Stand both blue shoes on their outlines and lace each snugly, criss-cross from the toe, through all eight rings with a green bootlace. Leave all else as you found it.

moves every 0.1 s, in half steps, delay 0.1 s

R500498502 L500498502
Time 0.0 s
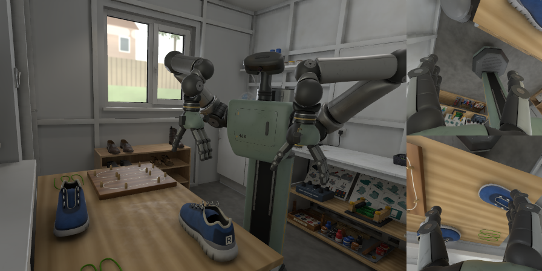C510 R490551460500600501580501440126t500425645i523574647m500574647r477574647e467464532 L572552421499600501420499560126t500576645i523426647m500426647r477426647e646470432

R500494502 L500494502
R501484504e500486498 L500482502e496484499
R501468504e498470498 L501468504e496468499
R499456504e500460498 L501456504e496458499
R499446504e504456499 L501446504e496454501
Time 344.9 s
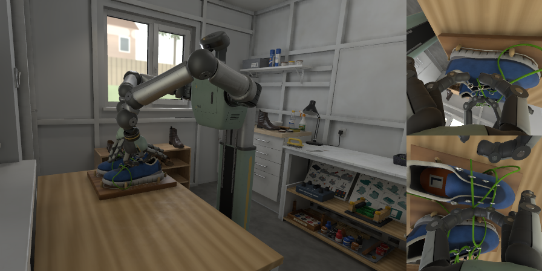C510 R419575517515596475435491425000t500491630i523589640m500506632r477578645e399482605 L436575499511587547411530465014t500517629i523398629m500485630r477398629e498473459

L487498521485490495500
L484500523481486493500t500499500m500501500
L487504521485488495500
L495508515491494497500
hold
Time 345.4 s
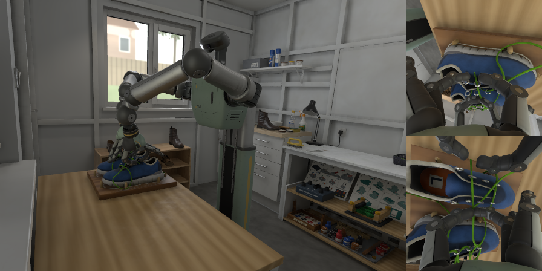C510 R419575517515596475435491425000t500491630i523589640m500506632r477578645e399482605 L432576504511592537417529453013t500516629i523398629m500486630r477398629e492473464

hold
hold
Lt500497500m500503500
Lt500495500m500505500
hold
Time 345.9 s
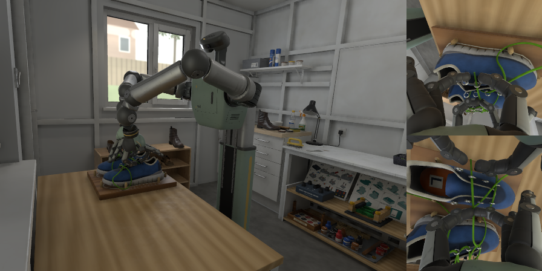C510 R419575517515596475435491425000t500491630i523589640m500506632r477578645e399482605 L432577504511592536417529452011t500515629i523398629m500487630r477398629e492473464

Lt500496500m500505500
Lt500496500m500505500
Lm500505500
Lt500496500m500504500
Lt500496500m500505500
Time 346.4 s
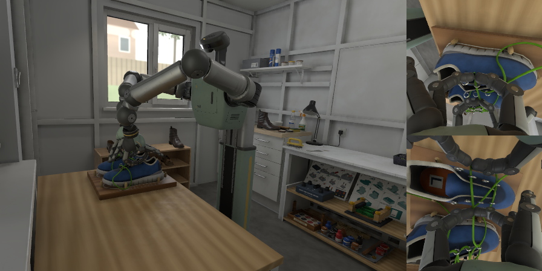C510 R419575517515596475435491425000t500491630i523589640m500506632r477578645e399482605 L432577504511592536417529452000t500509631i523398629m500494632r477398629e492473464

Lt500495500m500506500
Lt500499499
Lt500496497i500501501m500506496
Lt500492494i500503503m500511492r500503502
Lt500488492i500505504m500516488r500506505
Li500506505r500507505
Li500506505r500506505
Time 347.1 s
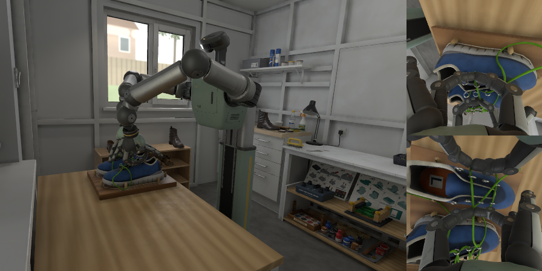C510 R419575517515596475435491425000t500491630i523589640m500506632r477578645e399482605 L432577504511592536417529452000t500509630i523402632m500495632r477402633e492473464

Li500506505r500506505
Li500507505r500507504
Li500507504r500507505
Li500507504r500506504
R502500502499500496500t500508494i500499500m500487491 Li500507504r500507504
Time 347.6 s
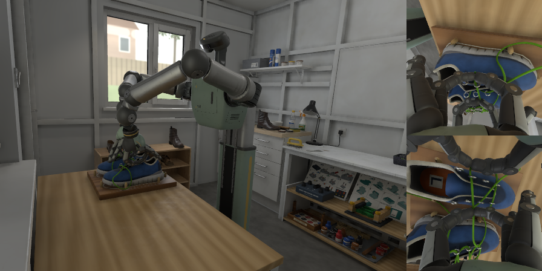C510 R419575517515596475435491425000t500491630i523589640m500506632r477578645e399482605 L432577504511592536417529452000t500509630i523411639m500495632r477411640e492473464

R502502502497500492500t500507496m500489493 Li500507504r500505503
R502504502491502485500t500506496i500499501m500491494 Li500507504
R502506502488504478500t500505497i500496502m500492495r500501500 Li500506503r500503502
R500508502487504474500t500504497i500497501m500493496r500504498e492530534 Li500506503r500503501
R500508502487504474500i500501499m500494496r500507497 Li500504502r500502501
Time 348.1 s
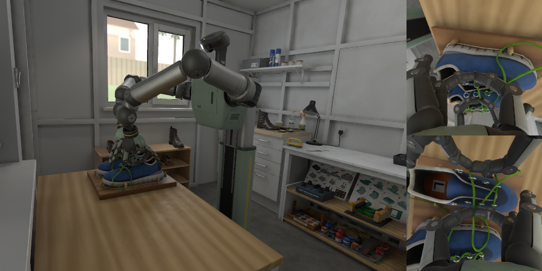C510 R419577517531589466432497427000t500491630i523584642m500506632r477580644e397488612 L432577504511592536417529452000t500509630i523421644m500495632r477418644e492473464

R502506502488502478500i500502498r500508496
R502504500489502484500t500503498i500504497m500495497r500509495 Lr500502501
R502502500494502489500i500504497r500508495 Lr500502501
Ri500506497r500507496
Ri500506497r500506496
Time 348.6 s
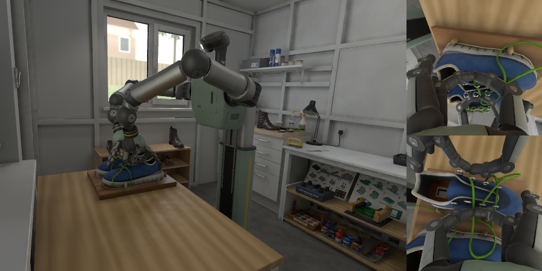C510 R420578517541583461430500428000t500491630i523590638m500506632r477590638e397493617 L432577504511592536417529452000t500509630i523422645m500495632r477420644e492473464

Ri500504497 Lr500501500
Ri500503498r500503498
Ri500503498 Lr500501500
Ri500502498r500502498 Lr500502500
Ri500502498r500502499
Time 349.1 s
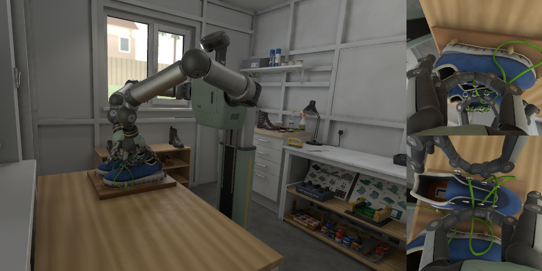C510 R420578517540583461430500428000t500491630i523596635m500505632r477595635e397493617 L432577504511592536417529452000t500509630i523422645m500494632r477422645e492473464

R504498499i500502498
Rr500501499
Ri500505496
hold
Rm500496498 L504500499
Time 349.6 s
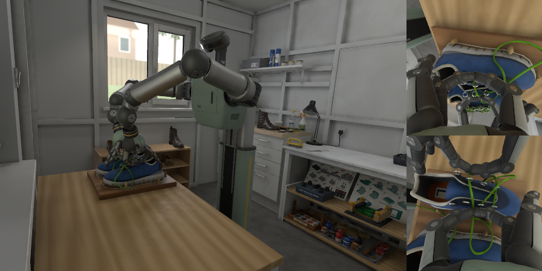C510 R420578516540583461430500428000t500491630i523596635m500505632r477596634e397493617 L432577504511592536417529452000t500509630i523422645m500494632r477423645e492473464

L509500492497498505500
L519502482494496509500
L533504468489494516500
R502498502500500500500 L548508453485492519500
L555508443487490517500
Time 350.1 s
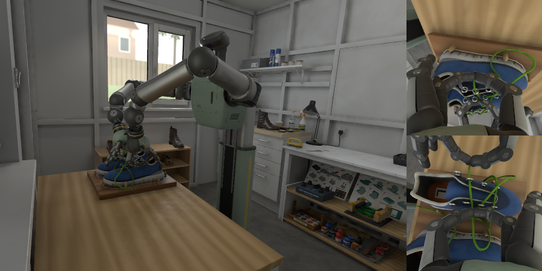C510 R420578517541583461430500428000t500492629i523597634m500504632r477596634e397493617 L438578498500596529417516447000t500509630i523422645m500495632r477423645e502471456

Ri500502498 L551508446491490508500e563510456
L539506456494492503500e543518470
L527504471r500499500
L514502487498498498500t500494495i500493497m500510492r500493497
L506498497t500502497i500484491m500499496r500482491
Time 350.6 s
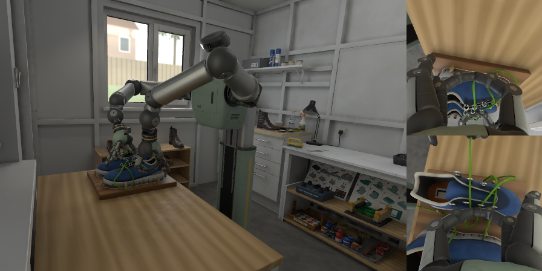C510 R420578516541583461430500428000t500491629i523596635m500505632r477596634e397493617 L447580487495597524420511441000t500509630i523422645m500494632r477421644e514473449

L502494502t500508498i500484491m500491498r500482489
L500492502t500509499i500487491m500490499r500484489
L495490507i500487490m500490501r500490492
L490486514m500495501r500492494
L479476528502502498500t500501500
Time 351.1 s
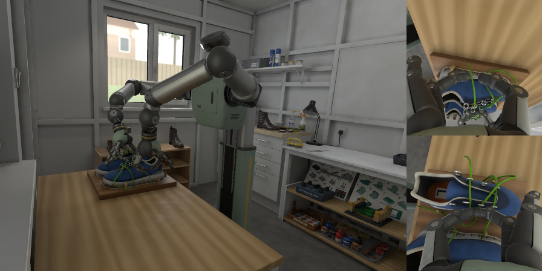C510 R420578516541583461430500428000t500491629i523595635m500505632r477596634e397493617 L446578488495597524420511441015t500517629i523400631m500484631r477399631e513472450

L468470538501502496500
L463476541502506489500
L467486541505510483500
L475494531505508485500
L485498519503506491500
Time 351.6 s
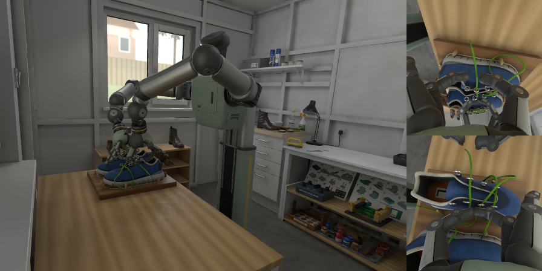C510 R420578517541583461430500428000t500491629i523595635m500505632r477596634e397493617 L437573498507596527418521446016t500517629i523398629m500484631r477397629e499470459

L496498509
hold
L504498499500500500500
hold
hold
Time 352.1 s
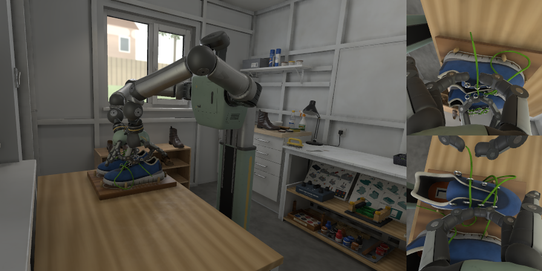C510 R420578517541583461430500428000t500491629i523595635m500505632r477596634e397493617 L436573499509596527418523447016t500517629i523398629m500484631r477397629e497470461

hold
hold
hold
hold
hold
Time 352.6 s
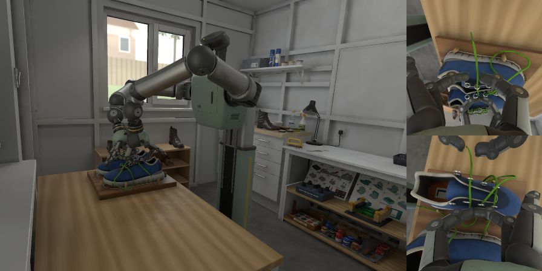C510 R420578517541583461430500428000t500491629i523595635m500505632r477596634e397493617 L436573499509596527418523447016t500517629i523398629m500484631r477397629e497470461

hold
L497500505495496497500
L492500510490490492500
L484502515485486486500
L481504518483484485500t500499500m500502500
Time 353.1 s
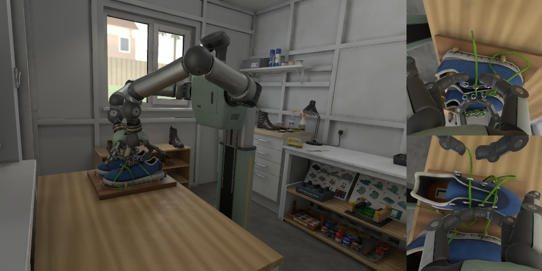C510 R420578516541583461430500428000t500491629i523595635m500505632r477596634e397493617 L434574501514597521424524439016t500517629i523398629m500484631r477397629e491470466

L488512514488488490500t500498500i500500501m500503499
L497514509t500499500i500499500m500501500
L504510501t500498500i500501501m500502499
L506502499500500500500t500500501i500501500m500500501
L504500499i500500499
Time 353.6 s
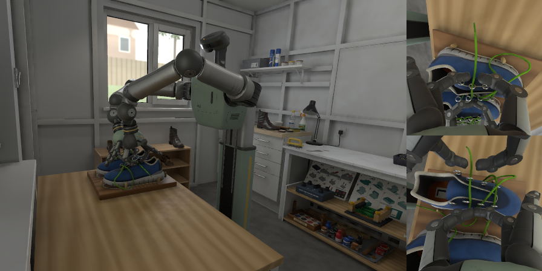C510 R420578516541583461430500428000t500491629i523595635m500505632r477596634e397493617 L433576503517597518428524436012t500515629i523398630m500486630r477397629e486472470

Lt500499500i500499499m500501500
Lt500496500m500505500
L502498502t500495500
Lm500505500
Lt500496500m500505500
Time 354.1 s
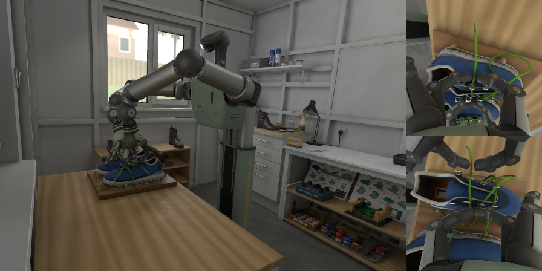C510 R420578517541583461430500428000t500491629i523595635m500505632r477596634e397493617 L433577503517597518428524436004t500512629i523397629m500490631r477397629e486472470

Rm500497498 Lt500496500m500505500
Lt500496500m500505500
Rt500501499m500498498 Lt500496500
Lt500499499i500501501m500503498
Lt500495496i500504504m500509494r500503502
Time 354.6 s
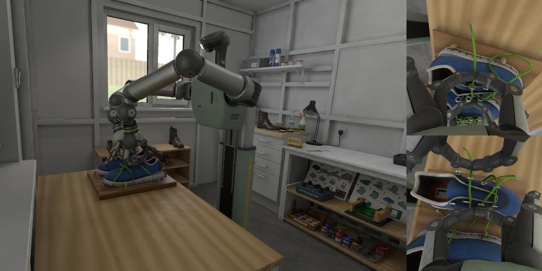C510 R420578517541583461430500428000t500491629i523595635m500505632r477596634e397493617 L433576503517597518427524436000t500509630i523397629m500494632r477397629e486472470

Lt500492494i500506505m500514490r500506505
Rm500498498 L504498499t500491494i500506505m500516490r500506505
R502494500t500499500m500501499r500502499 L511496492496500503500i500506505r500506505
R500488498t500494499i500507494m500507499r500504497 L521492482495502505500i500506505r500506505e516484489
R499484496498498500500t500491500m500510500r500505496 L539486467489502508500i500507505r500507505
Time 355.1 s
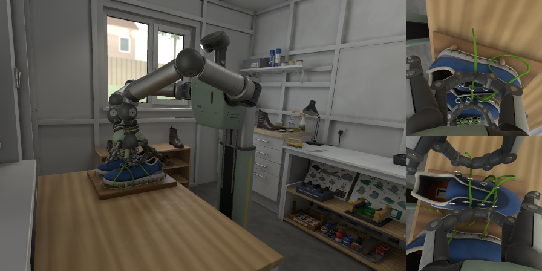C510 R419577516541582461430500428000t500490629i523596635m500507631r477599632e397493617 L435576501515598516427522436000t500509630i523405635m500495632r477405635e488470469

R500486498m500509500r500504497 L553482456484502511500t500490493r500507505
L564482448477500508500i500504503
R502496500t500498500i500503497m500502500 L567482445472498505500i500505503r500505503
L567482445470494503500
Ri500503497 L565482446470492501500i500502501e528466495
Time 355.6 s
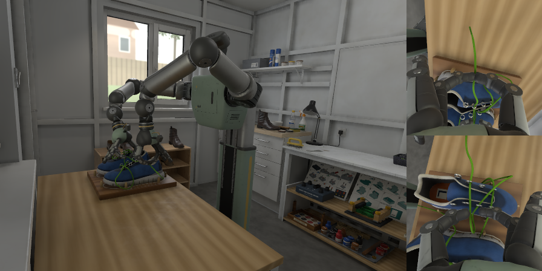C510 R419575516541582460431500428015t500483629i523600631m500516631r477602629e397492617 L451572487509599494427502432000t500509630i523413641m500495632r477413641e501461461

L557484453474492501500i500502501r500503502
L549486459480494500500i500502501r500503502
L539490469490496500500
L530494474496498499500i500503501r500501500
L521496482i500503501r500499499
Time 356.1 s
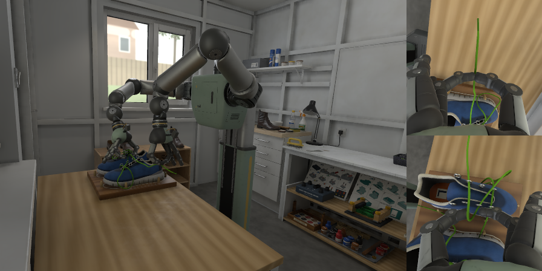C510 R419575516541582461431500428015t500483629i523600631m500516631r477603629e397492617 L462569476509598480430492429000t500509630i523416643m500495632r477417643e508456459

L518496487i500503501r500499499
Li500504502r500502501
Li500504502
L502498502
Lr500502501
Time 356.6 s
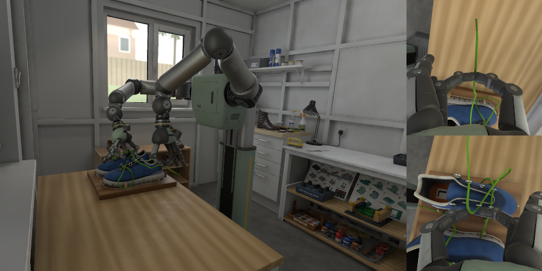C510 R419575516541582461431500428015t500483629i523600631m500516631r477603629e397492617 L464568474509597480430492429000t500509630i523422645m500495632r477419644e510456458

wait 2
L507498495r500501500
L512496490
L518496487r500501500
L520496484r500502501
L518496485
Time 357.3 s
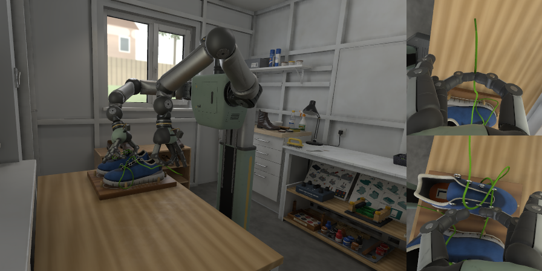C510 R419575516541582461431500428015t500483629i523600631m500516631r477603629e397492617 L467568471509597480430492429000t500509630i523422645m500495632r477420644e514456456

L514496487
hold
L504498499
hold
hold
hold
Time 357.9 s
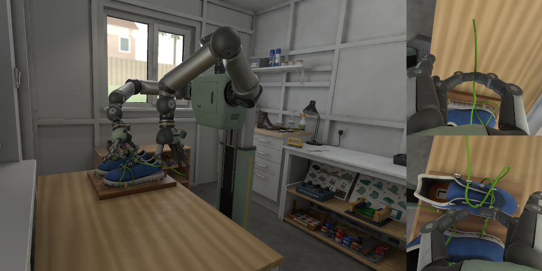C510 R419575516541582461431500428015t500483629i523600631m500516631r477603629e397492617 L469568469509597480430492429000t500509630i523422645m500495632r477422645e516456455

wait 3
R500496502501492504500 L508498497
R499492504500482510500 L513496492
R497484509499466518500 L514496489
R496478511499452527500 L512496490
R494474513500438533500e513432451 L509498494
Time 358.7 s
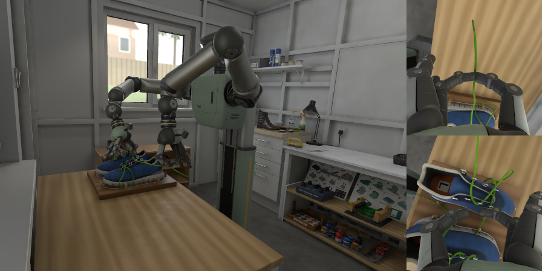C510 R418573518538587469451491413015t500483629i523600631m500516631r477603629e398486613 L471567467509597480430492429000t500509630i523422645m500495632r477422645e519456453

R493472518499426539500e520422443 L504498499e500496502
R491468518497422541500e526424451 L499496504500492502500e495496505
R494470521497420539500e527428461 L491492508501482504500
R496474521494420536500 L482486513503468506500
R500478520489418530500 L473480521508452509500
